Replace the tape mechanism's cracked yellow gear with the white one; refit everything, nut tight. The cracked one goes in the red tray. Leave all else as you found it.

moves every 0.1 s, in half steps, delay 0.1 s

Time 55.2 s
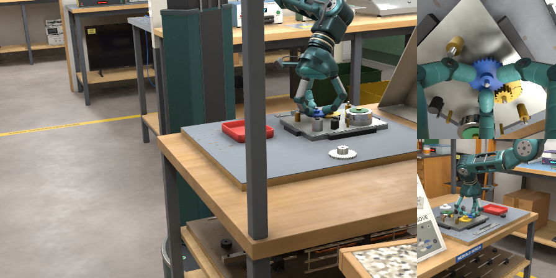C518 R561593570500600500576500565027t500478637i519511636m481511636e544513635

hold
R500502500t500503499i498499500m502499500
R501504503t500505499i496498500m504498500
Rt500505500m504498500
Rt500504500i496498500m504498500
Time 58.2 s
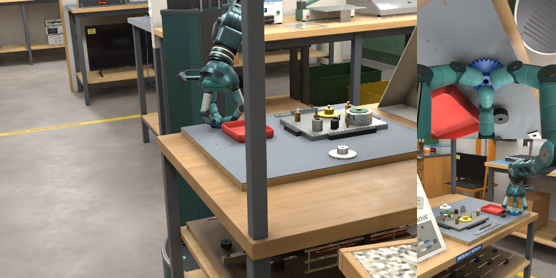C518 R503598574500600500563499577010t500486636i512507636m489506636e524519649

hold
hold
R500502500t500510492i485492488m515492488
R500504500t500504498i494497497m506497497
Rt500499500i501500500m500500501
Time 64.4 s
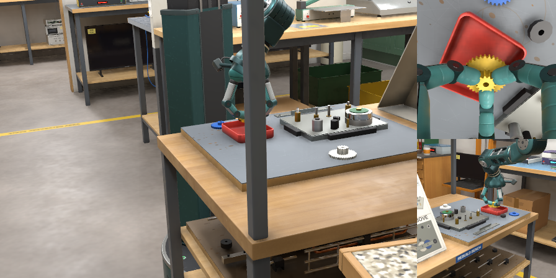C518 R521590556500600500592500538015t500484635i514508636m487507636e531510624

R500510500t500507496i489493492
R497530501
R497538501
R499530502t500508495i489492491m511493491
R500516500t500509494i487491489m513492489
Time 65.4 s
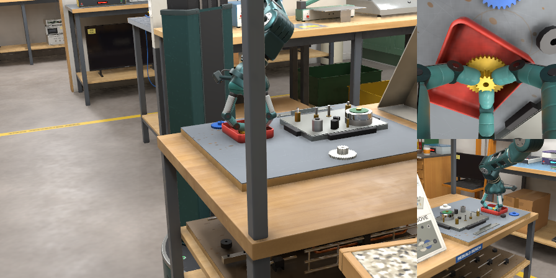C518 R520597556500600500593500537015t500484635i514508636m487507636e531508621

R501502498t500500499i499500500m501500500
Rt500499500i501500500m499500500
R498498499t500498500i502501500m498501500
R499484502t500498500i502501500m498501500
R500466500500498500500t500497500i502501500m498501500
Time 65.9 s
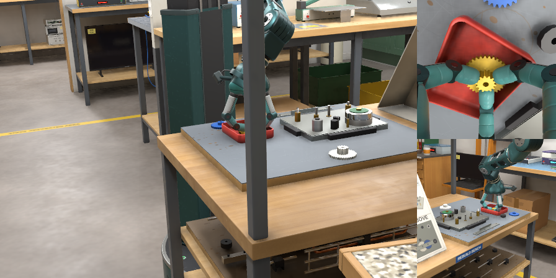C518 R520597556500600500593500538018t500482636i515509636m486508636e531507620

R512454491500486500500t500493500i506504500m493504500
R529450472500470500500t500495501m493504500
R549460454500458500500
R564472434500452500500t500499500
R573484427500450500500
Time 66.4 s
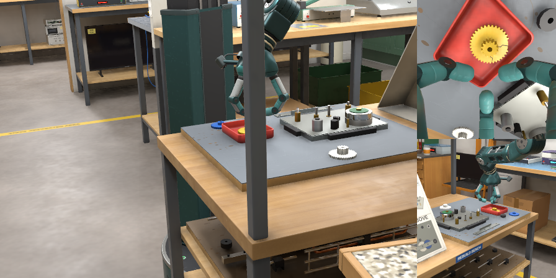C518 R526586550500600500583500556032t500475636i521512636m479512636e533509623

R577486424500450500500
R566488435500456500500
R547488451498462499500
R536492466498468499500
R520496480499480497500
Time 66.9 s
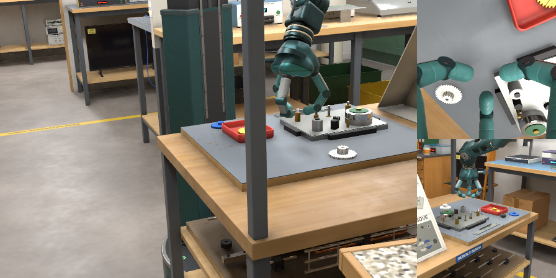C518 R544582532499600500552500586034t500475636i522513636m478513636e541494605

R507498492
hold
hold
hold
hold
hold
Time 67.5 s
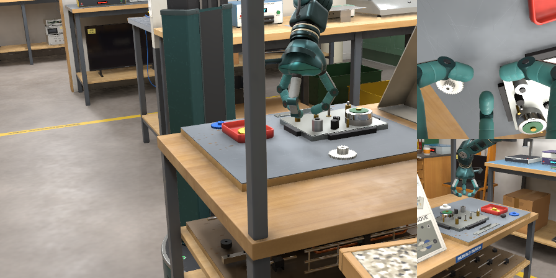C518 R547582530500600500544500590034t500475636i522513636m478513636e542488600

Re501506503
Re498522512
R500498500e497538520
Re496542522
Re497544520
Re496544518
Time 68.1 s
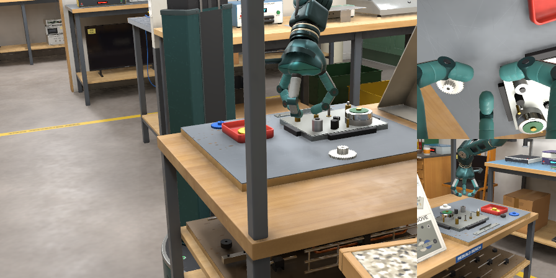C518 R547582530500600500544500590034t500475636i522513636m478513636e541495604

Re496546516
Re497546514
Re498546512
Re498546510
Re499546508
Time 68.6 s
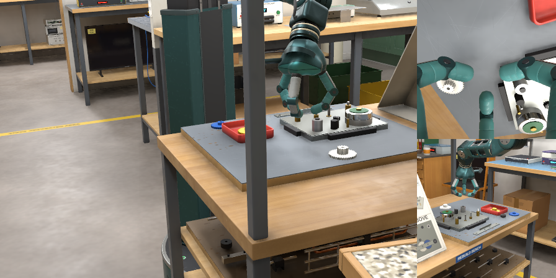C518 R547582530500600500544500590034t500475636i522513636m478513636e540508608

Re500544506
Re501542504
Re499540502
Re500540500
Re501538498
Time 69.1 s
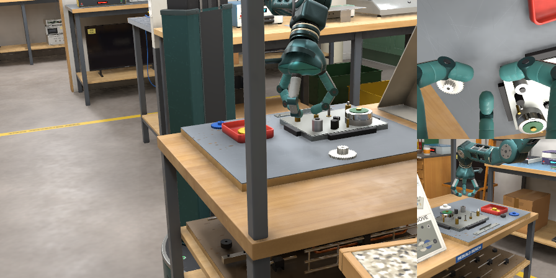C518 R547582530500600499544500590034t500475636i522513636m478513636e540520610

Re501536496
Re501536496
Re501536496
Re502534494
Re503532492
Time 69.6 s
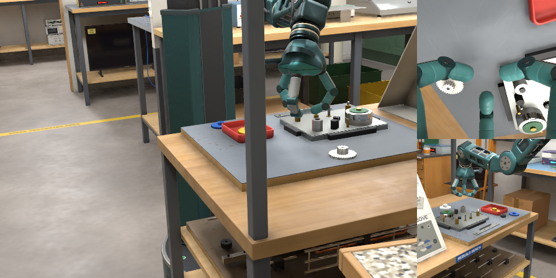C518 R547582530500600499544500590034t500475636i522513636m478513636e540531610

Re503532492
Re503532492
Re503532492
Re503532491
R500500500e503526491
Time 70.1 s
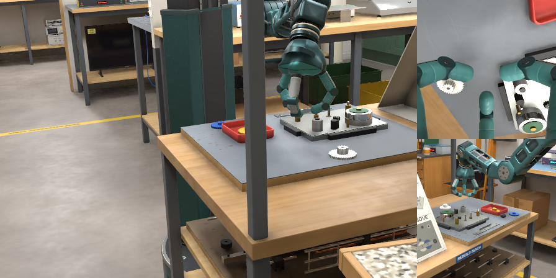C518 R547582530500600499544500590034t500475636i522513636m478513636e540540609

Re503518492
Re502514494
hold
R500502500e501508496
hold
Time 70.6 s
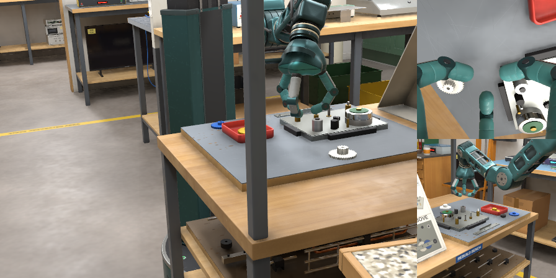C518 R547582530500600500544500590034t500475636i522513636m478513636e540545607

hold
hold
hold
R519504482500488500500
R542510460500476500500
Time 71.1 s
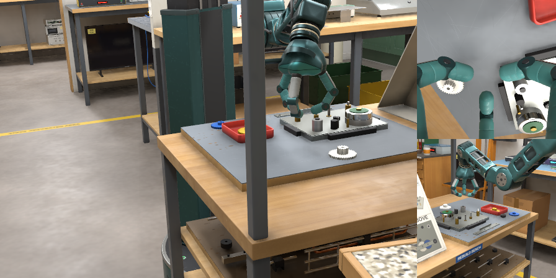C518 R547582529500600500543500590034t500475636i522513636m478513636e541546607

R558526445500470500500
R563544438499468502500
R556544444498470499500
R546534455498474499500
R529522472498482499500
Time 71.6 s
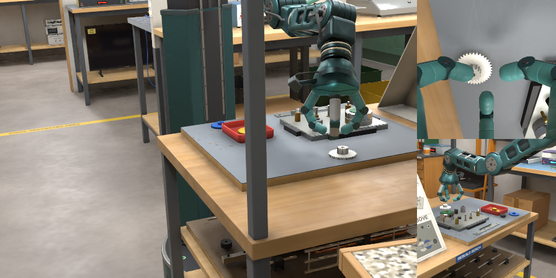C518 R562591515500600501517499599034t500475636i522513636m478513636e546532597

R512508490
hold
hold
R502516501498492499500t500502501i499499500m501499500
R503530499500486500500t500506501i496498500m504498500
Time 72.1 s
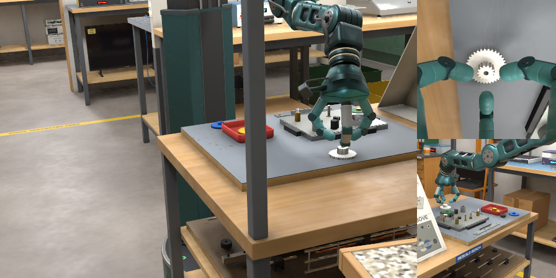C518 R564593512500600500511500599034t500475636i522513636m478513636e548525593

R501530498500490500500
R501520498t500504500i496498500m504498500
Rt500503500i496497500m504497500
R500502500t500503500i496498500m504498500
Rt500504500i496497500m504497500
